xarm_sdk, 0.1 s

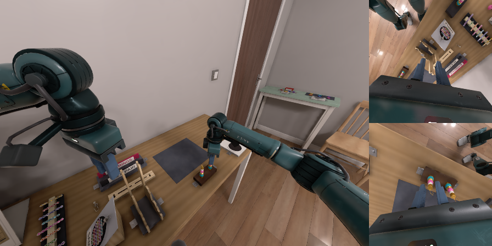R 525 -147 90, 1 0 -100, -97 24 -1, 25. L 312 164 303, 1 0 -100, 45 89 1, 26. Base. Camera 119 -4 541, 86 -3 -52, -4 -100 0
right.set_servo_cartesian([525.3, -146.9, 90.4, -179.6, 0.0, -103.7])
right.set_gripper_position(191)
left.set_servo_cartesian([312.1, 163.7, 302.7, 179.6, 0.6, 153.1])
left.set_gripper_position(198)
base.move(0.0, 0.0, 0.0)

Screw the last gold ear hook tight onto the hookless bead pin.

right.set_servo_cartesian([525.3, -146.9, 90.9, -179.6, 0.0, -103.7])
right.set_gripper_position(212)
